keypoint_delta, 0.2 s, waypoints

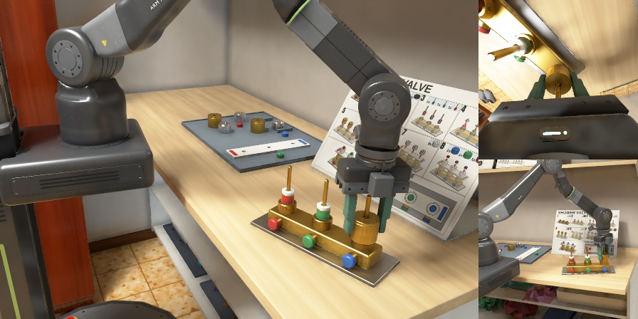R 229 383 632, 0 100 0, 100 0 9, 48. Base. Camera 1258, 1 38 92, 100 -2 0

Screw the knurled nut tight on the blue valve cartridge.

R498500501516501530489500472 B500500500
